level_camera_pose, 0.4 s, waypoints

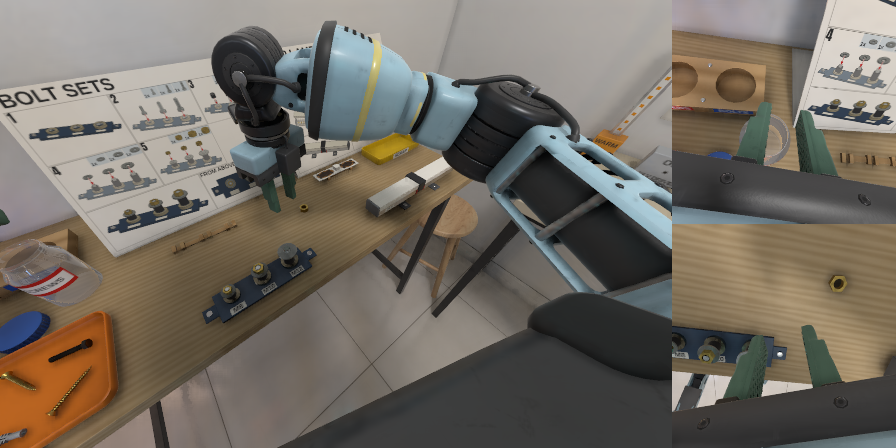R -101 282 318, -1 100 0, 53 0 85, 34. L -457 209 190, -37 66 65, 87 0 50, 25. Base. Head -20 48. Camera 1184, 0 74 67, 100 0 0
R475571330499600500553500585034 L386552297463566565587500550025 B500500500 E500500

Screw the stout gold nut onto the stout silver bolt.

R478574339499600500489500599034 L386552298
